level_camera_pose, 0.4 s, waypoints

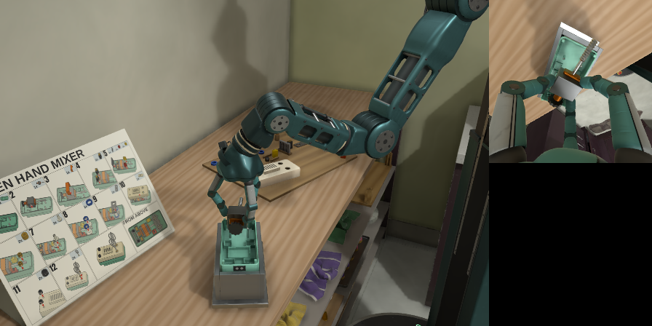R -14 541 845, 0 100 0, 100 -1 -9, 41, tips 0 -36 151, 23 13 152, -22 13 152. Base. Camera 702, -1 45 89, 100 1 0
R496635461500600500600499491041t500500500i500500500m500500500 B500500500

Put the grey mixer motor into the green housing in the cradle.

R497638452500600499600500502027t500525490i469484481m530484482
